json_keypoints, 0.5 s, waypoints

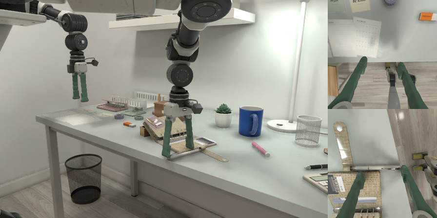R 530 -330 25, 0 0 -100, -100 5 0, 100. L 478 235 138, 0 0 -100, -9 -100 0, 83. Camera -91 -869 346, 70 68 -22, 70 -71 0
{"right": {"points": [529.7, -329.9, 145.5, 589.9, -333.3, 25.5, 469.7, -327.3, 25.4]}, "left": {"points": [478.2, 234.9, 257.5, 473.6, 183.5, 137.6, 483.0, 285.9, 137.5]}}

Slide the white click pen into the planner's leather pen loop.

{"right": {"points": [537.0, -330.7, 135.3, 586.1, -333.2, 13.7, 480.4, -329.2, 17.0]}, "left": {"points": [480.6, 234.0, 257.0, 475.7, 182.7, 137.1, 485.2, 285.1, 137.0]}}
